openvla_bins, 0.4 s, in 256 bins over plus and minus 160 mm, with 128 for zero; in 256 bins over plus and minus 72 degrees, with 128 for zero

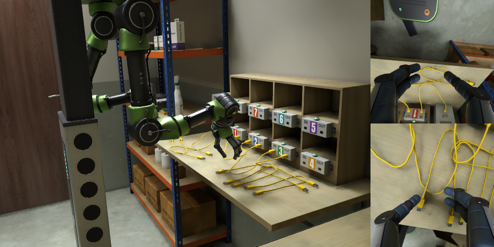R 190 133 1391, 34 90 28, 70 -5 -71, 46, tips 0 -32 145, 12 31 146, -12 31 146. L -135 47 1652, 29 90 33, -42 -19 89, 46, tips 0 32 145, 12 -32 146, -12 -31 146. Base. Camera 1402, -5 -97 -23

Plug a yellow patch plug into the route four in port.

110 140 132 123 156 163 93 128 128 128 128 128 128 128 128 128 128 128 128 128 128 128 94 128 128 128 128 128 128 128 128 128 128 128 128
